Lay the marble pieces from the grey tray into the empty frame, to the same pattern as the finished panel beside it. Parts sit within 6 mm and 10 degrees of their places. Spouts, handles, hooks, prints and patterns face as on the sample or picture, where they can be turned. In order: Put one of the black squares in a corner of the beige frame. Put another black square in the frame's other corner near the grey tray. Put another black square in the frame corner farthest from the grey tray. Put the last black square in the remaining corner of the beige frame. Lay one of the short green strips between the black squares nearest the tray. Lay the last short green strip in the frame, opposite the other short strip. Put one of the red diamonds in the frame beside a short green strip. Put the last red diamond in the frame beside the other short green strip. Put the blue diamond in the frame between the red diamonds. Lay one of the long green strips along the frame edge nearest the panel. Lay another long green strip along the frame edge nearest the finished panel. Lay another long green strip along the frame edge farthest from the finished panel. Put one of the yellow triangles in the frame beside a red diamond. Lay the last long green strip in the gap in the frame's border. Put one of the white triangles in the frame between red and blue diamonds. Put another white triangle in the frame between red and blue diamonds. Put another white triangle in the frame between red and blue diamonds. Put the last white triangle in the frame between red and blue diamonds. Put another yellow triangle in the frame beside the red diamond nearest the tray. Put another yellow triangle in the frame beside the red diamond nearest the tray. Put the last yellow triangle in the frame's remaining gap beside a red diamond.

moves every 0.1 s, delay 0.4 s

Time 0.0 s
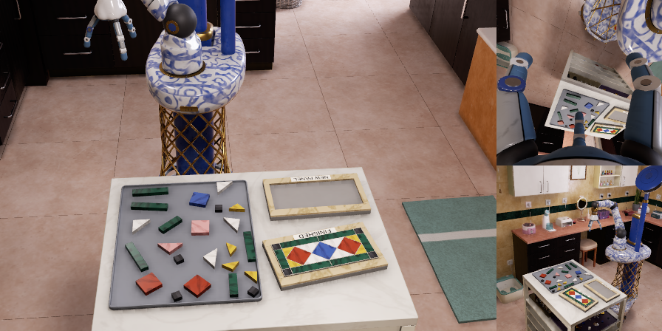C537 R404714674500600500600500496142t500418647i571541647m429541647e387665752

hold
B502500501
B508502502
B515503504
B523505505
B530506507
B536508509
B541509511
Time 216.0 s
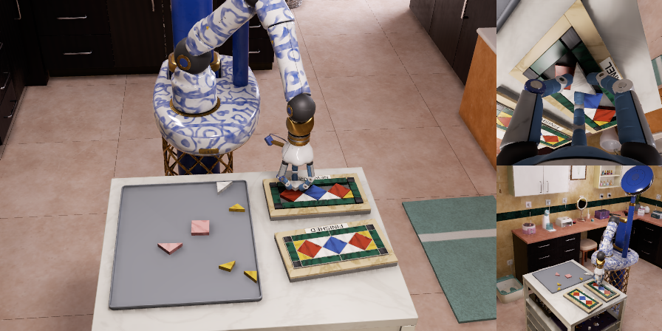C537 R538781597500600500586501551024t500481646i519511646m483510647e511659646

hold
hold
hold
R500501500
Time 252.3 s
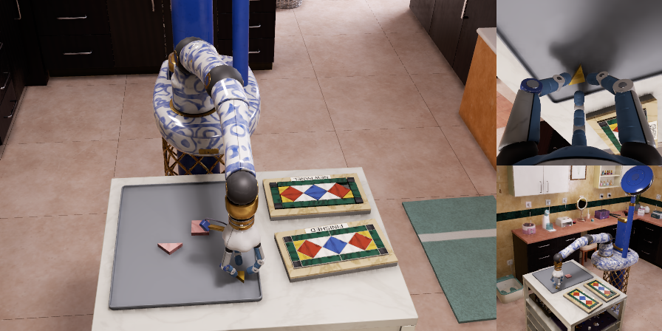C537 R498784518499600499572501569029t500477646i519511646m481511646e488701597

R499506500
R498512500501500500500
R499511500
R500507499
R500503500
hold
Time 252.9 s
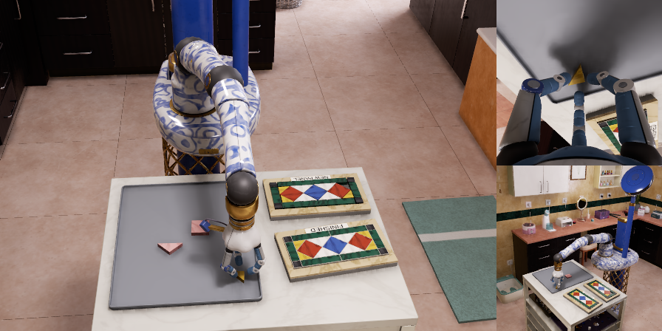C537 R498785519499600499572501569029t500477647i519511646m481511646e488702597

hold
hold
Rt500506499i496498500m504498500
R500500500i492495500m508495500
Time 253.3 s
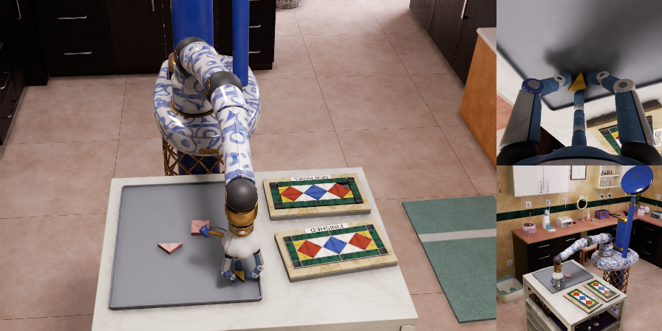C537 R498788518499600500572501569029t500477647i519511646m481511646e487705596

Ri496498500m506497500
Rt500504500i496498500m504498500
Rt500500501i499499499m501500499
Rt500502499i495497498m504498498
hold
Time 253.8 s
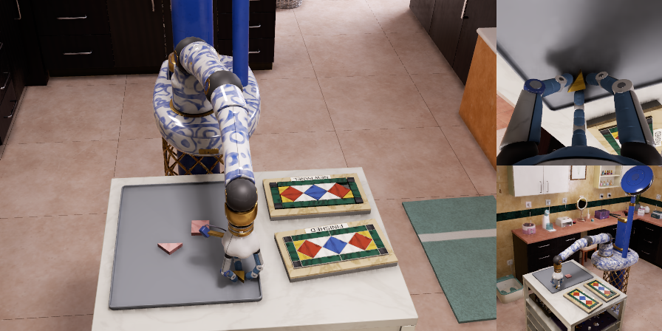C537 R498788518499600500572501569022t500481646i517510647m483509646e487705596

Rt500504498i495497498m505497498
hold
hold
R500496500500501500500t500503499
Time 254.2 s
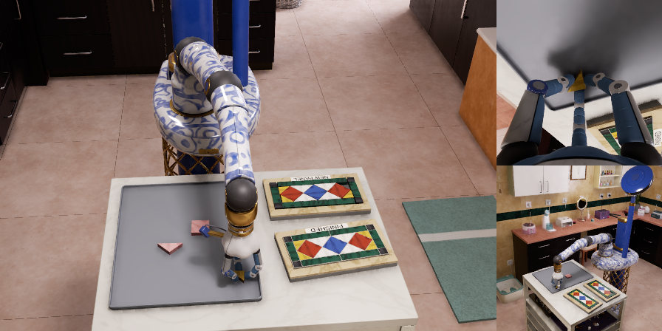C537 R498788518499600500572501569017t500483647i514508646m486508646e487705596

R501492500
R502489502
R505487506
R512487513
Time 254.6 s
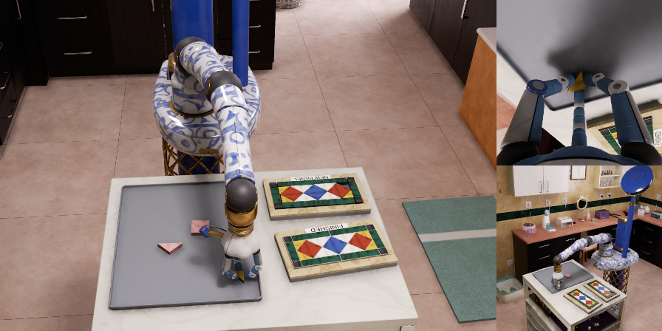C537 R498788518499600500572501569016t500483646i514508646m486508646e487705596

R519488521500499500500
R527491530500498500500
R533494537500498500500
R540496545500498500500e527469529
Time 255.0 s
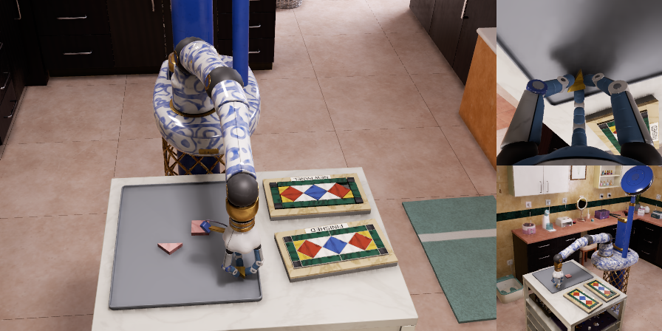C537 R499784519499600500573501569016t500483646i514508646m487508646e488701597

R544498550500497500500e529472532
R546499552501497500500
R546499552501497500500
R546500552m503497499
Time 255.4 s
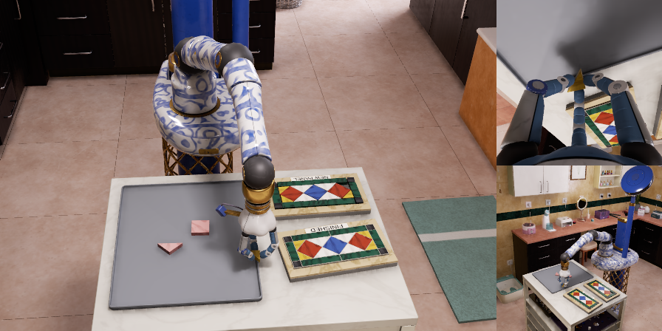C537 R510781531500600499571501570016t500483646i514508646m487508646e495688605

R547500552500497500500
R546499552501497500500
R546499552501497500500e522493532
R546500551501497500500
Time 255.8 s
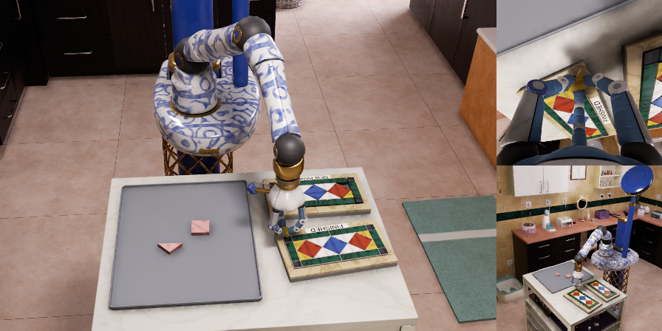C537 R529780552500600499569501573016t500483646i514508646m487508646e506677619

R546500551
R541500547500498500500
R536501541500497500500
R529502533
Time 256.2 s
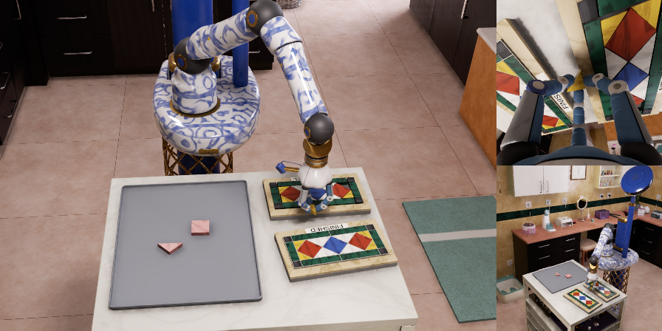C537 R549780575500600499566500575016t500483646i513508646m486507647e515672633

R523502525
R515502516t500504498i497498499m504498498
R508502508500499500500
R503501503
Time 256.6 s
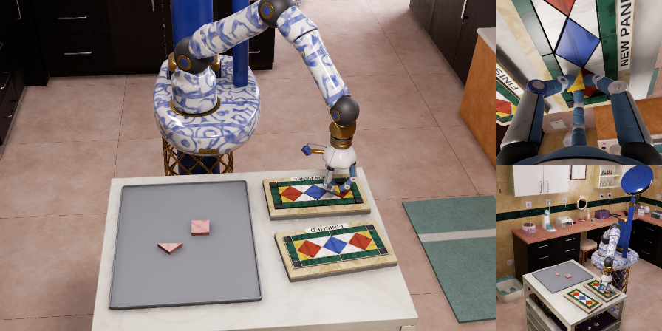C537 R565781593500600499563501577016t500483646i513508646m486507647e522671644

hold
hold
hold
hold
